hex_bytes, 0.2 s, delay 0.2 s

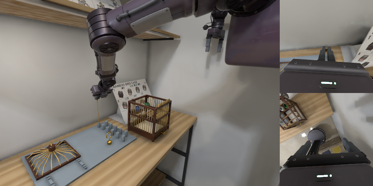R 460 -41 909, 0 100 0, 86 0 51, 110. L -256 267 820, -48 67 57, 76 -1 66, 7. Base. Camera 487, 1 27 96, 100 -4 0

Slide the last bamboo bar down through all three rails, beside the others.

8008008008008008000007E28E961F7087FE8DFF65800800800
